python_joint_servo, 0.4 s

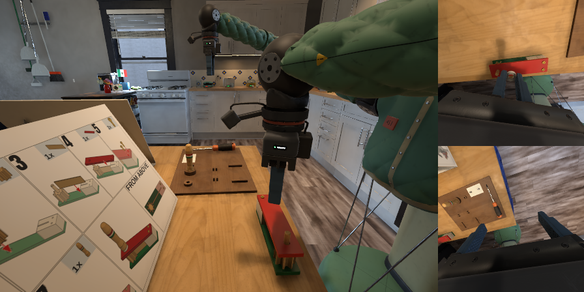R joints 125 43 -106 90 -65 98 -135, 802 -254 335, 0 0 -100, 0 -100 0, 110. L joints 131 65 -124 122 105 -84 36, 632 352 126, 0 -1 -100, -27 -96 1, 20. Torso joints 476. Camera 714 663 327, 6 -94 -34, -100 -6 -1
right.servo_j([2.181, 0.742, -1.849, 1.564, -1.136, 1.717, -2.349])
right.gripper.move(0.110)
left.servo_j([2.281, 1.127, -2.171, 2.122, 1.838, -1.460, 0.623])
left.gripper.move(0.020)
torso.move(0.476)

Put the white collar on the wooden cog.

right.servo_j([2.180, 0.742, -1.850, 1.562, -1.136, 1.717, -2.351])
left.servo_j([2.226, 1.234, -2.122, 2.147, 1.776, -1.519, 0.581])
left.gripper.move(0.000)
